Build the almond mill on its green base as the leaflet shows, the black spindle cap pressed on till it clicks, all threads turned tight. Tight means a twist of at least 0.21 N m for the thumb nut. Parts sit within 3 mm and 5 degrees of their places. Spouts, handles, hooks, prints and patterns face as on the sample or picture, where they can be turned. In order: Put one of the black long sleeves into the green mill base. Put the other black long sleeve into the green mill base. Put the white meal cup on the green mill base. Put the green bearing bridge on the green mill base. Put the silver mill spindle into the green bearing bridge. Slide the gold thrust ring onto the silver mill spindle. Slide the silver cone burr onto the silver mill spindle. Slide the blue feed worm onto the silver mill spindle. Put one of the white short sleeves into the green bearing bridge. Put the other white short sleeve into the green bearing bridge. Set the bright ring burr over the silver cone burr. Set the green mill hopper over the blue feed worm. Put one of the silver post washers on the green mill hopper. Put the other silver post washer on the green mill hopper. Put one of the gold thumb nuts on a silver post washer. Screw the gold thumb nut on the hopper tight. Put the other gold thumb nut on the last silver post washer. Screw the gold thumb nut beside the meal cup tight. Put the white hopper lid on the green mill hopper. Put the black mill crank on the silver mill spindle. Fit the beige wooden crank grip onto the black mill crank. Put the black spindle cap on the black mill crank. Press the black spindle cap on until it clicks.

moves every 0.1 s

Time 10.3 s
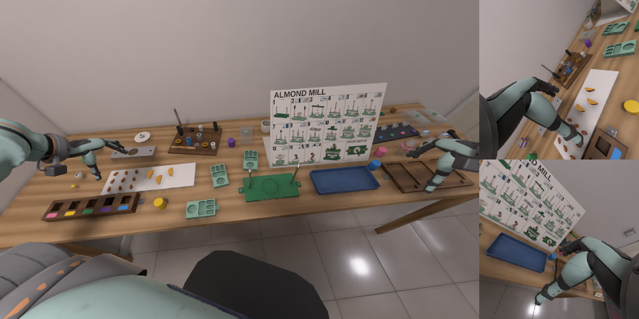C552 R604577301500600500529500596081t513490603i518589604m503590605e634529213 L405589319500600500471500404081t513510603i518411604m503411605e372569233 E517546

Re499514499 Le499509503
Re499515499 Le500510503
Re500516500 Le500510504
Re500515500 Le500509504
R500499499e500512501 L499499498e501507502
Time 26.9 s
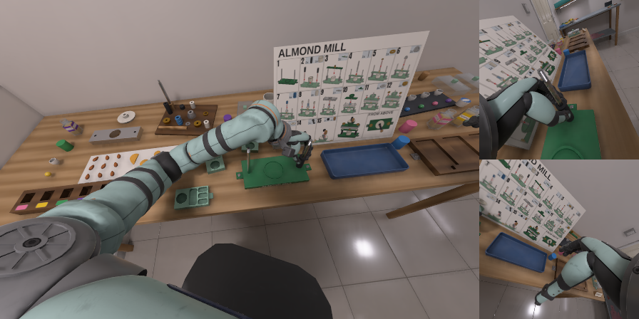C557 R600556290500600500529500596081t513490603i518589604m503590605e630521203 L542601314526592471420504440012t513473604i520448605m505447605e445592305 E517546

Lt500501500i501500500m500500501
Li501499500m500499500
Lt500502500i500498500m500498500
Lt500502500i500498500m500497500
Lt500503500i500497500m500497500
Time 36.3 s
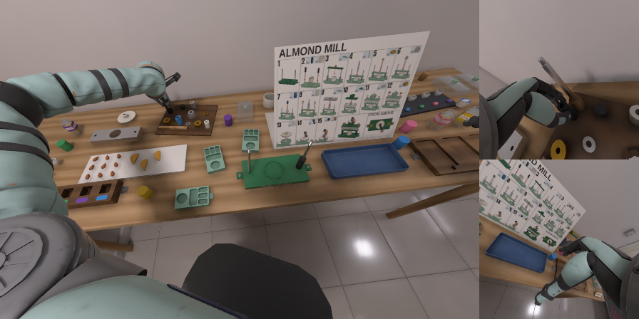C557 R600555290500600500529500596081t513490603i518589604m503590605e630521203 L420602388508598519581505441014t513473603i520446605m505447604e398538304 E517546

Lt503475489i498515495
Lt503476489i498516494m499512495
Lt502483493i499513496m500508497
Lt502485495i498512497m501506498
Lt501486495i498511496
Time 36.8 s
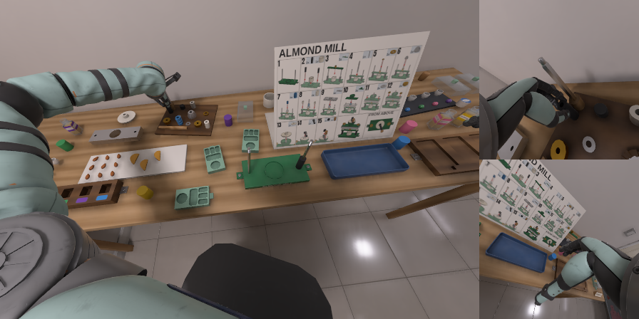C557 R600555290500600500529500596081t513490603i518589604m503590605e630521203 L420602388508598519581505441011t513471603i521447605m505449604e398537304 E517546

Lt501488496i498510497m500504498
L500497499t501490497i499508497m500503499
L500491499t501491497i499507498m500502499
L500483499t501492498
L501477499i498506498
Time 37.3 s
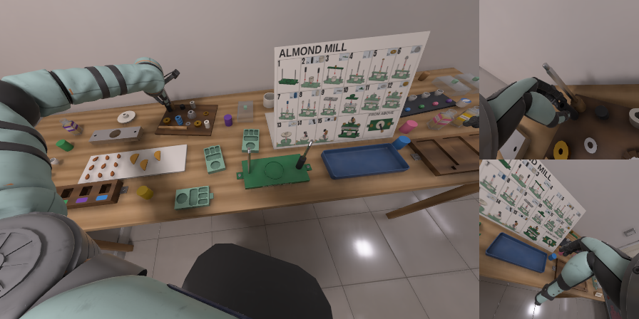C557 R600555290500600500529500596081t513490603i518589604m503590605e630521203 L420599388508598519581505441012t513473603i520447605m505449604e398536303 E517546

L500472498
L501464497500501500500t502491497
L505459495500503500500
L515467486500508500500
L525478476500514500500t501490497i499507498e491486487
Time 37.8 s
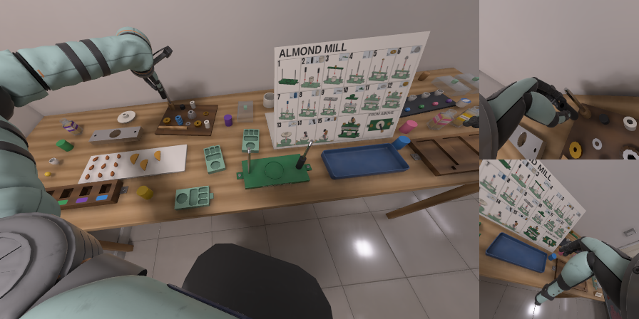C557 R600555290500600500529500596081t513490603i518589604m503590605e630521203 L423581385510598519577505436012t513473603i519447605m505449604e395530299 E517546

L529486472500517500500t502486495i499509497m500504499
L530490472499518500500t502483494i499511496m500505498
L531492472499518500500t502482493i498512496m499506498
L531493472500518500500
L530493471500518500500t502482493i498513496m499507497
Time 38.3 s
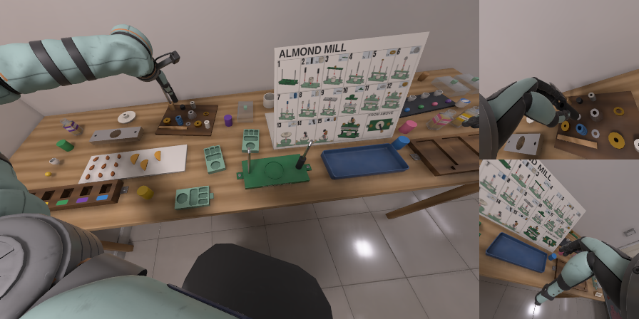C557 R600556290500600500529500596081t513490603i518589604m503590605e630521203 L440576370514598515551506414011t513472603i520447605m505450604e390525293 E517546

L530492471499518499500t502483494
L530492471499518499500t502485495i499513496m501506498
L531492472499518499500t502486495i498511496m501505498
L531493472499518500500t501488496i498509497m501503499
L531492472499518500500t501490497i498508497m500502499
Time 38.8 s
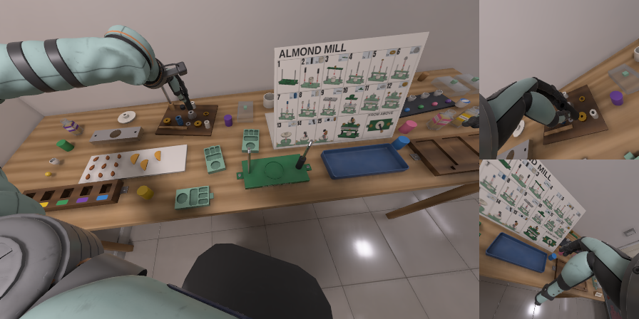C557 R600556290500600500529500596081t513490603i518589604m503590605e630521203 L457572355518598509520505402011t513473604i520448605m506450604e389524290 E517546

L531492472499518499500t501491498i498507498
L531492472500519499500t501492498i499507498m500501500
L531492471500519499500
L531492471499518499500t501493498i499506498
L531492472499518500500e509495509
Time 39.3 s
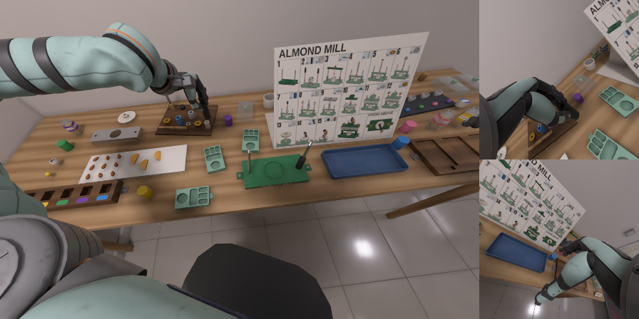C557 R600556291500600500529500596081t513490603i518589604m503590605e630521203 L474568339520598502485505401012t513473604i520448605m506449605e390523292 E517546

L530492472499518500500t502494498
L530492472500518499500
L531492472500518499500t502493498
L530492472499517500500t501491497
L530492472499517500500t501489497i499507498m500502499
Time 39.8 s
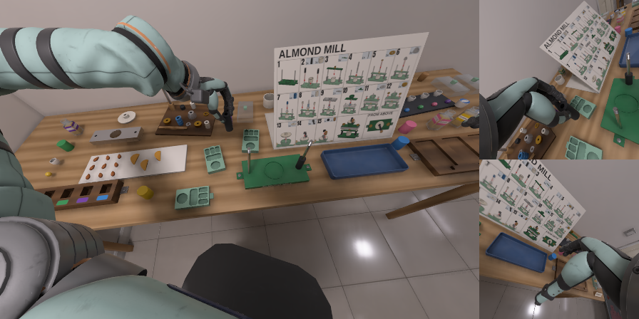C557 R600556291500600500529500596081t513490603i518589604m503590605e630521203 L492565324519598494453504412013t514474604i520448605m506450605e397521298 E517546

L529492473500517499500
L526493476500516499500t501488497i499509498m500503499
L519498482500511500500
L511503489499507500500t501492498i498508498m500502500
L504502495t501495499i498506498m500501500
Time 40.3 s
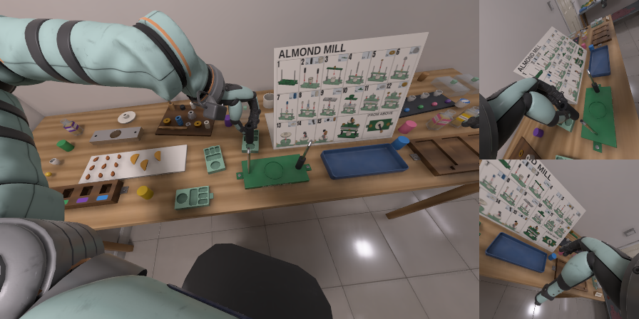C557 R600556291500600500529500596081t513490603i518589604m503590605e630521203 L504564313517598489432504426012t513473604i520448606m506449605e405521305 E517546

L500500498500501499500t501497499i499505498m499500500
Lt501498500i499504499m500499500
Lt501497499
Lt501497499
Li500503499m500501499
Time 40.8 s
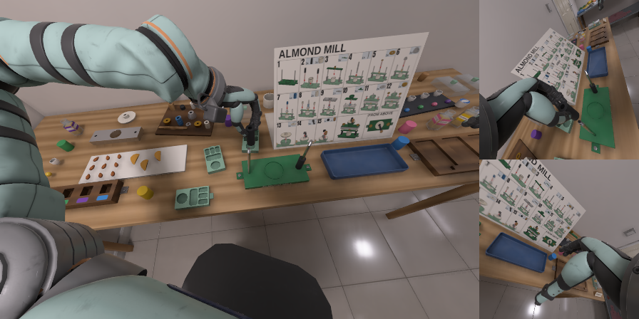C557 R600556291500600500529500596081t513490603i518589604m503590605e630521203 L504564312518598489432504427014t513475604i520448606m506448605e406521305 E517546

hold
Lt501496499
L499498499t502493499i499504499m500502500
Lt502491498
Li499505498m500503499
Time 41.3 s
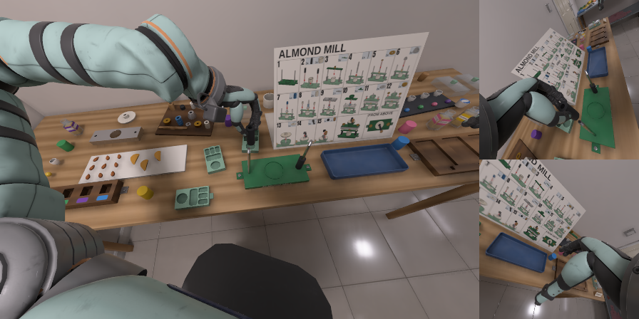C557 R600556291500600500529500596081t513490603i518589604m503590605e630521203 L504564312518598489432504427013t514474604i520448606m506449605e405521305 E517546

Lt501492498i499506498
Lt500494498m500502499
Lt500495499i500505499m500501500
L499499499t500496499
Li500504499
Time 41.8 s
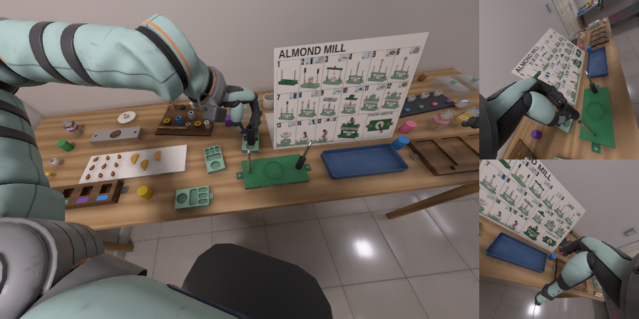C557 R600556291500600500529500596081t513490603i518589604m503590605e630521203 L504564312518598489432504427013t513475604i520448606m506450605e405521305 E517546

Li499504499
Lt501496499m500501500
Lt501497499i499503499
Lm499500500
L499500499t500498500
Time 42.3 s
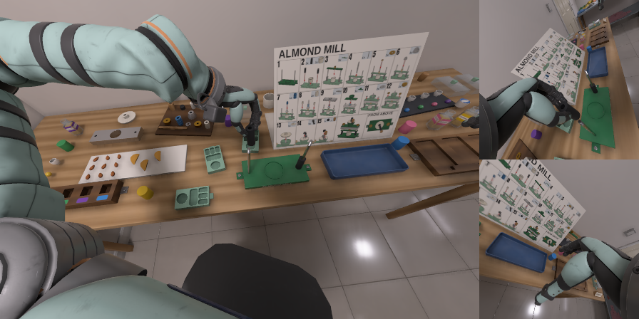C557 R600556291500600500529500596081t513490603i518589604m503590605e630521203 L504564312518598489432504427014t514475604i520448606m506450605e405521305 E517546

L498502498
L497503498t500495499m500501499
L497503498
L497503498t501496499
L497503497
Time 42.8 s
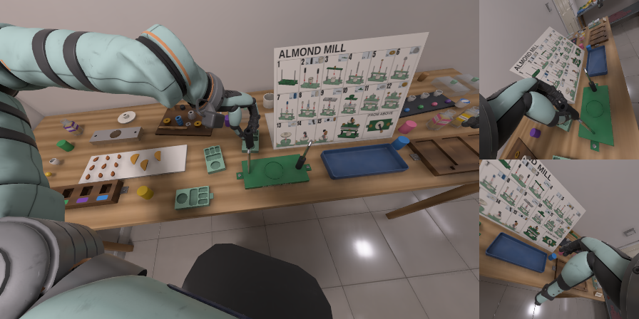C557 R600556291500600500529500596081t513490603i518589604m503590605e630521203 L503566312518598489432504427013t513475605i520448606m505450605e404522305 E517546

L498503497
L498504498t501496499
L499504499t501495499
L499504500
L499504499
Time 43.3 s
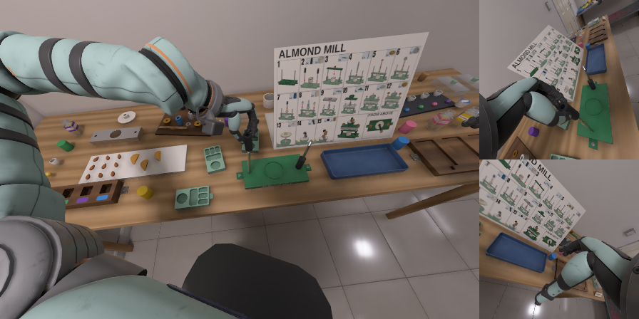C557 R600556291500600500529500596081t513490603i518589604m503590605e630521203 L502569311518598489432504427013t513475605i520448606m505450604e404524305 E517546

L499503499
L500502499
hold
Lm500500501
hold
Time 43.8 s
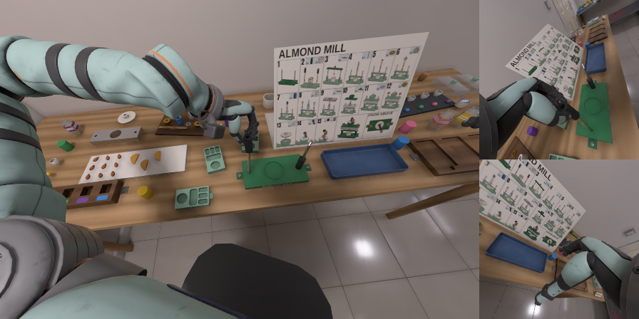C557 R600556291500600500529500596081t513490603i518589604m503590605e630521203 L503570311518598489432504427013t513475605i520448606m505450605e404524306 E517546

hold
L499508499498500498500t500497499
L498518500496500495500
L498523500494500493500t500498500i500502500
L498527500493500493500
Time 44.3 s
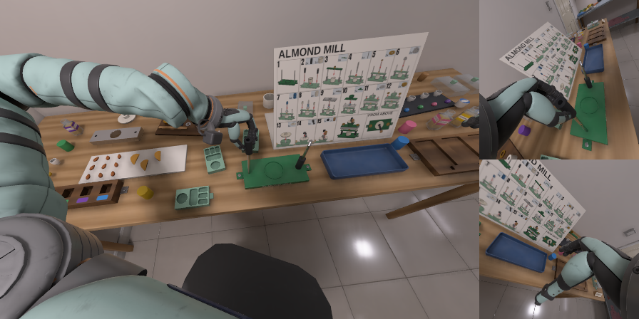C557 R600556291500600500529500596081t513490603i518589604m503590605e630521203 L503577311524596483432504427013t513475604i520448606m505450606e402530305 E517546

L498529501494501493500i499503499m500500499e492518498
L498528501495501494500i499503499e493518498
L498528499e498521501
L499528499t500498499e500522503
L499525499e501519503
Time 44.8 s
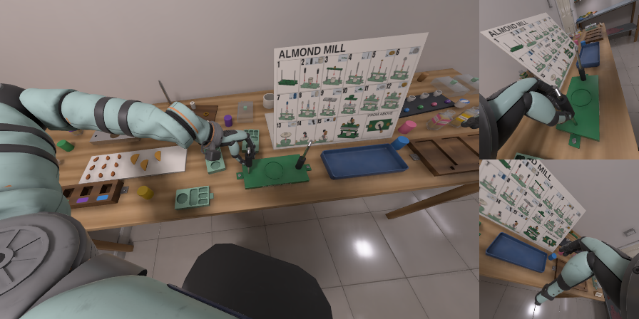C557 R600556291500600500529500596081t513490603i518589604m503590605e630521203 L502594312531592476432504427014t513475605i520447606m505450605e399541305 E517546

L499519499e501514502
L499513499e502510502
L499508499i500503499e501506501
Lt500499500i500501500
Lt500501500i500499500
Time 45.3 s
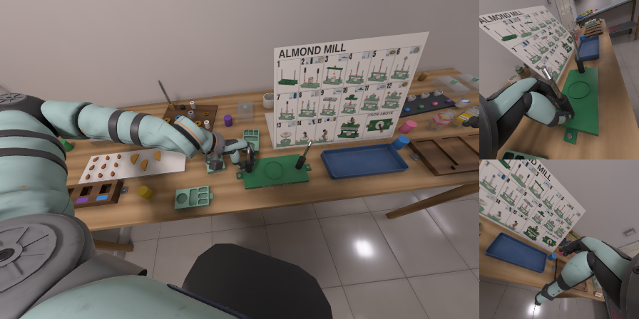C557 R600556291500600500529500596081t513490603i518589604m503590605e630521203 L502601311531592476432504427014t513475604i520447606m505450605e400546306 E517546

L499499499t500502500i500498500m500498500
Lt500503500i500498500m500497500
Lt500503500i500497500m500496500
Lt500506500i499493500m500493500
Lt500504500i500495499
